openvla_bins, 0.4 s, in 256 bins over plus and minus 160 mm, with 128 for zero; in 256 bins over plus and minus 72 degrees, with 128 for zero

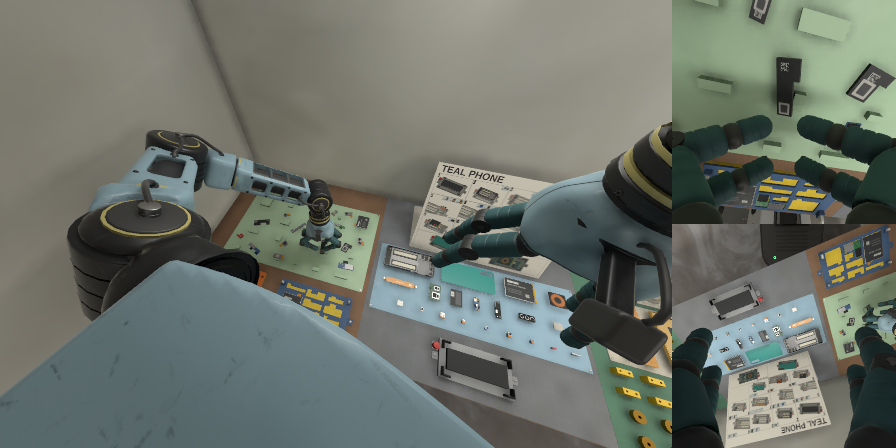R 180 59 236, 0 54 84, -80 -50 33, 112, tips 19 -66 131, 19 66 131, -19 66 131, -19 -66 131. L -48 77 748, -1 68 73, 100 6 -4, 16, tips 19 16 109, 19 -16 109, -19 -16 109, -19 16 109. Base. Camera 718, 0 -54 -84

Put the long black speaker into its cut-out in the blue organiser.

128 128 128 128 128 128 255 128 128 128 128 128 128 128 128 128 128 128 128 128 132 135 126 135 124 36 128 128 128 128 128 128 128 128 128 128 128 128 128 128 128
